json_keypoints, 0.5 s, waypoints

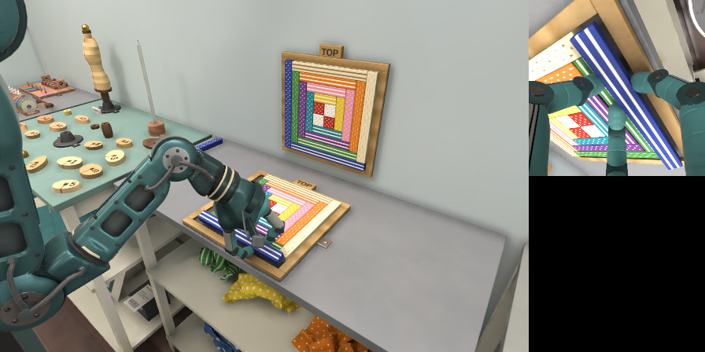R 370 38 36, 27 16 -95, -83 54 -14, 28, tips 0 -22 151, 21 12 152, -18 11 151. Base. Camera 216 -421 472, 31 80 -52, 93 -38 -3
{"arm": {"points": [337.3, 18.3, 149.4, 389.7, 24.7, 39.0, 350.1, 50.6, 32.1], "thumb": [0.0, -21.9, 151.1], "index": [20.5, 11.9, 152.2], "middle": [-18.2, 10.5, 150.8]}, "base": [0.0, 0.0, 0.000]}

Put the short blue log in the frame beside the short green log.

{"arm": {"points": [343.7, 8.8, 145.5, 386.4, 26.1, 33.6, 359.6, 43.4, 30.6], "thumb": [0.0, -14.9, 148.7], "index": [8.2, 4.9, 146.7], "middle": [-8.7, 5.0, 146.3]}, "base": [0.1, 0.0, 0.000]}
